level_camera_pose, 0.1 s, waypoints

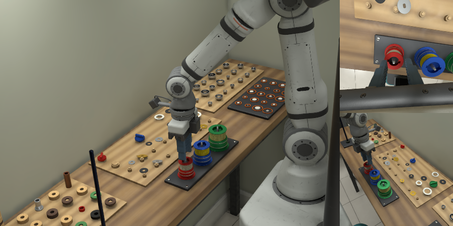R -19 907 1343, 0 100 0, 39 0 92, 34. Camera 994, -3 50 87, 100 7 0
R495727586500600500539500592034

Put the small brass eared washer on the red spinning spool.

R496725602500600501538500592034
